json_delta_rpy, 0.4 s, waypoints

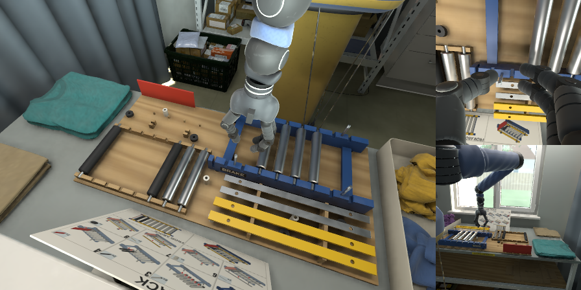R 722 -240 162, 1 -4 -100, 7 100 -3, 32, tips 0 -28 177, 15 27 178, -15 27 178. Base. Camera 1105 -225 653, -57 -14 -81, -24 97 0

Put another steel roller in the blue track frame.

{"arm": {"position": {"x": 40.4, "y": -148.0, "z": 0.1}, "rotation": {"roll": 13.0, "pitch": -0.9, "yaw": -0.2}, "thumb": {"thumb_x": 0.0, "thumb_y": 0.3, "thumb_z": -0.1}, "index": {"index_x": 0.0, "index_y": -0.7, "index_z": -0.1}, "middle": {"middle_x": 0.0, "middle_y": 0.1, "middle_z": -0.1}}, "base": {"forward": 0.0, "left": -0.1, "turn_left": 0.0}}
